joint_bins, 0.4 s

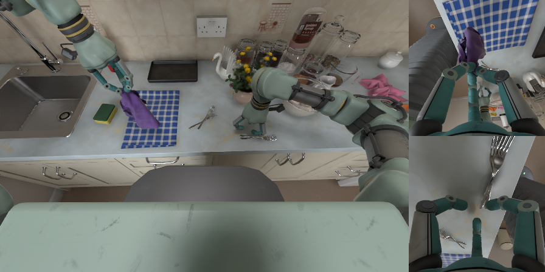R joints 65 41 -75 115 112 -118 -46, 435 -184 954, 0 -1 -100, -91 41 0, 37, tips 0 -27 132, 23 13 133, -23 13 132. L joints 121 52 -114 109 -92 90 44, 456 240 1160, 0 -21 -98, 94 33 -7, 2, tips 0 3 145, 11 -4 148, 0 -12 142. Torso joints 466. Base. Head 0 60. Camera 93 0 1485, 50 0 -87, 0 -100 0

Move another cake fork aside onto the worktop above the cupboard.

137 109 122 110 129 129 187 67 128 128 128 128 128 128 128 128 128 128 128 128 128 128 128 128 80 128 128 128 128 128 128 128 128 128 128 128 128 128 128 128
